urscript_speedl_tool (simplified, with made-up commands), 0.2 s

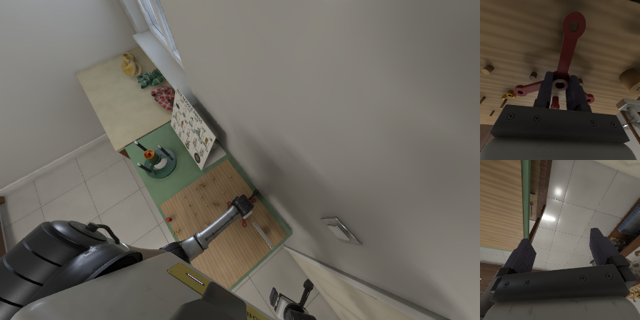R 172 757 -269, 0 100 0, 89 0 -46, 94. L 14 888 77, 0 100 0, 61 0 -79, 26. Base. Head 27 68. Camera 960, 0 93 38, 100 0 0

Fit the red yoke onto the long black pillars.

right: speedl(in_tool([0.000, 0.000, 0.000, 0.00, 0.00, 0.00]), a=5)
right: rq_move(0)
left: speedl(in_tool([-0.002, -0.013, -0.219, 0.00, 0.00, 0.00]), a=5)
left: rq_move(211)
set_base([0.000, 0.000, 0.00])
set_head([0.00, 0.00])
